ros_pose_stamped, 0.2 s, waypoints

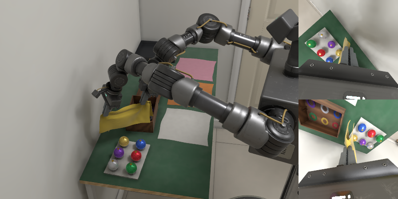R 628 57 241, 33 13 -94, -74 65 -17, 2. L 745 192 241, 33 13 -94, 75 -64 17, 3. Base. Camera 102 1061 1120, 35 -71 -61, -91 -42 -4
right_pose: {position: {x: 0.6282, y: 0.0574, z: 0.2411}, orientation: {x: -0.421, y: 0.889, z: -0.012, w: 0.180}}
right_gripper: {position: 0.0023}
left_pose: {position: {x: 0.7454, y: 0.1920, z: 0.2409}, orientation: {x: 0.888, y: 0.424, z: 0.177, w: 0.013}}
left_gripper: {position: 0.0029}
base: {forward: 0.0000, left: 0.0000, turn_left: 0.000}

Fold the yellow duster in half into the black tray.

right_pose: {position: {x: 0.6282, y: 0.0570, z: 0.2411}, orientation: {x: -0.420, y: 0.889, z: -0.012, w: 0.180}}
right_gripper: {position: 0.0000}
left_pose: {position: {x: 0.7454, y: 0.1917, z: 0.2409}, orientation: {x: 0.888, y: 0.424, z: 0.178, w: 0.013}}
left_gripper: {position: 0.0057}
base: {forward: 0.0000, left: 0.0000, turn_left: -0.023}
